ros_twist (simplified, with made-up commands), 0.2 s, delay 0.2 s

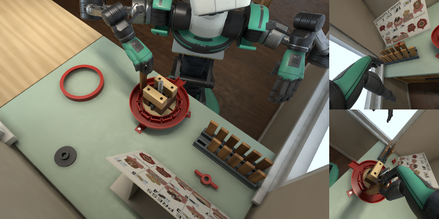R 426 -219 218, 0 0 -100, 49 87 0, 7, tips 15 35 124, 24 56 126, 7 57 125, -10 42 56, -22 42 51. L 445 248 265, 0 1 -100, -100 10 0, 96, tips 15 12 123, 21 -106 124, 4 -106 125, -13 -107 122, -28 -104 102. Base. Camera 975 -90 895, -50 -3 -87, -16 99 6

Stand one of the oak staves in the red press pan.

right_twist: {linear: {x: 0.000, y: 0.000, z: 0.000}, angular: {x: 0.00, y: 0.00, z: 0.00}}
right_gripper: {position: 0.000}
right_thumb: {thumb_x: 0.000, thumb_y: 0.000, thumb_z: 0.000}
right_index: {index_x: 0.000, index_y: 0.000, index_z: 0.000}
right_middle: {middle_x: 0.000, middle_y: 0.000, middle_z: 0.000}
right_ring: {ring_x: 0.000, ring_y: 0.000, ring_z: 0.000}
right_little: {little_x: 0.000, little_y: 0.000, little_z: 0.000}
left_twist: {linear: {x: 0.000, y: 0.000, z: 0.000}, angular: {x: 0.00, y: 0.00, z: 0.00}}
left_gripper: {position: 0.096}
left_thumb: {thumb_x: 0.000, thumb_y: 0.000, thumb_z: 0.000}
left_index: {index_x: 0.000, index_y: 0.000, index_z: 0.000}
left_middle: {middle_x: 0.000, middle_y: 0.000, middle_z: 0.000}
left_ring: {ring_x: 0.000, ring_y: 0.000, ring_z: 0.000}
left_little: {little_x: 0.000, little_y: 0.000, little_z: 0.000}
cmd_vel: {linear: {x: 0.000, y: 0.000}, angular: {z: 0.00}}
